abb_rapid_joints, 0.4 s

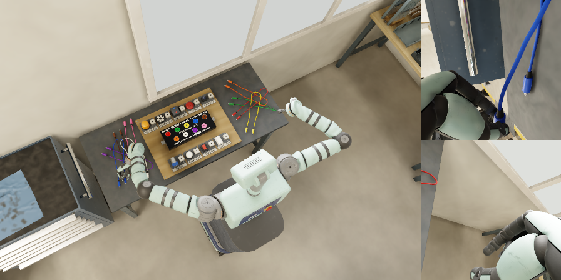R joints 120 121 -110 130 -150 104 -146, 358 -500 1061, -17 -19 -97, 77 -64 0, 11, tips 13 23 104, 13 55 105, 5 37 63. L joints 77 65 -94 67 111 -132 127, 456 534 899, -69 21 -69, -28 -96 -2, 2, tips 13 -29 105, 14 -49 106, 5 -38 53. Torso joints 245. Base. Camera -54 407 2694, 26 -22 -94, -47 -88 7
T_ROB_R: MoveAbsJ [119.6,121.3,-110.3,130.0,-150.1,104.0,-145.9], vmax, fine, tool0;
T_ROB_R: g_MoveTo 10.6;
T_ROB_R: Set_thumb [12.8,22.9,104.2];
T_ROB_R: Set_index [12.6,55.5,105.4];
T_ROB_R: Set_middle [5.2,36.7,62.8];
T_ROB_L: MoveAbsJ [77.2,65.3,-93.9,67.4,111.0,-132.1,126.6], vmax, fine, tool0;
T_ROB_L: g_MoveTo 1.9;
T_ROB_L: Set_thumb [13.1,-28.9,104.6];
T_ROB_L: Set_index [13.6,-49.0,106.4];
T_ROB_L: Set_middle [5.1,-37.7,52.7];
Set_torso [244.9];
Set_base [0.0,0.0,0.0];

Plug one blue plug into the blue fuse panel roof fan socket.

T_ROB_R: g_MoveTo 10.5;
T_ROB_R: Set_thumb [12.7,22.5,104.2];
T_ROB_R: Set_index [12.9,55.8,105.8];
T_ROB_R: Set_middle [5.1,36.7,63.1];
T_ROB_L: MoveAbsJ [89.6,75.4,-100.8,88.8,110.4,-143.5,145.6], vmax, fine, tool0;
T_ROB_L: g_MoveTo 0.0;
T_ROB_L: Set_thumb [15.1,-42.9,100.1];
T_ROB_L: Set_index [16.1,-34.0,100.9];
T_ROB_L: Set_middle [5.1,-37.7,52.5];
Set_base [-0.1,0.0,0.0];
